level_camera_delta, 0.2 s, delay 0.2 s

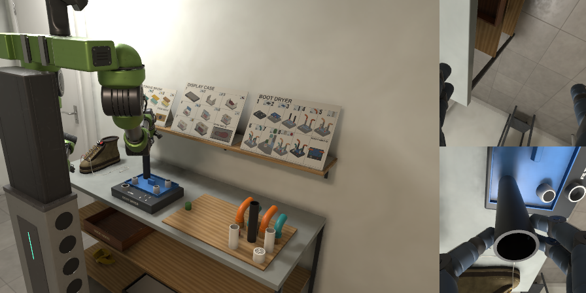R -397 668 1694, -21 98 0, -33 -7 -94, 31, tips 0 -24 144, 12 26 146, -12 23 146. L -809 773 1515, -21 90 38, -35 29 -89, 126, tips 0 75 145, 12 -74 147, -12 -74 147. Base. Camera 1700, 1 35 94, 100 -4 0

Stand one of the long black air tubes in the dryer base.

R500502500500500500494t500500500 L500500500500500500500 B500500500
